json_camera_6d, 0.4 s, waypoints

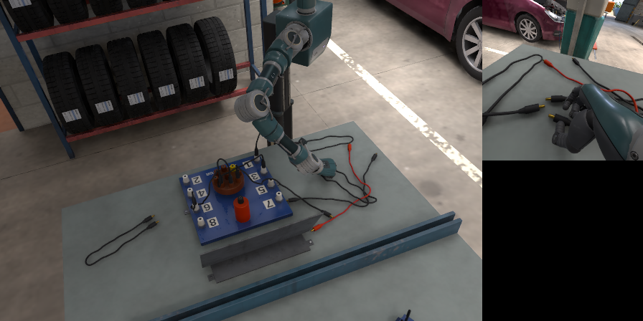R 343 45 1797, -3 37 93, 97 -23 12, 13, tips 17 27 107, 18 67 108, 6 43 74, -10 40 66, -22 39 60. Base. Camera 1283, -9 -73 -68
{"arm": {"position": [0.343, 0.045, 1.797], "rotation": [-0.254, -0.901, 0.351, 0.967, -0.227, 0.118], "gripper": 0.013, "thumb": [0.017, 0.027, 0.107], "index": [0.018, 0.067, 0.108], "middle": [0.006, 0.043, 0.074], "ring": [-0.010, 0.040, 0.066], "little": [-0.022, 0.039, 0.060]}, "base": [0.000, 0.000, 0.000]}

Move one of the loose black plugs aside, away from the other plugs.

{"arm": {"position": [0.345, 0.061, 1.810], "rotation": [-0.250, -0.902, 0.351, 0.968, -0.224, 0.115], "gripper": 0.013, "thumb": [0.018, 0.027, 0.107], "index": [0.018, 0.067, 0.108], "middle": [0.006, 0.043, 0.074], "ring": [-0.010, 0.040, 0.066], "little": [-0.021, 0.039, 0.060]}, "base": [0.000, 0.000, 0.000]}
